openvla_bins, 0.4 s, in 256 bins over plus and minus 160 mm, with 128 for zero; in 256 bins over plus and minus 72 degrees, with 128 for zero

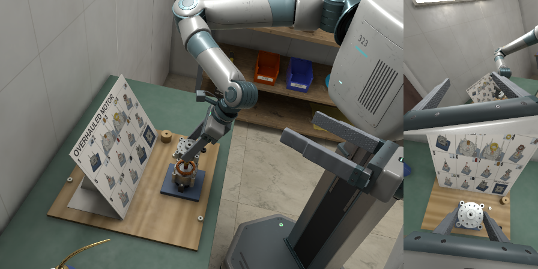R -38 41 1095, -54 56 63, 18 -66 73, 72. L 181 -12 623, -76 -47 45, 60 -24 76, 128. Base. Camera 1783, 13 -72 -68

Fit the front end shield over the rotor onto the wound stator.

127 133 133 128 128 128 124 128 128 128 128 128 128 255 128 128 128
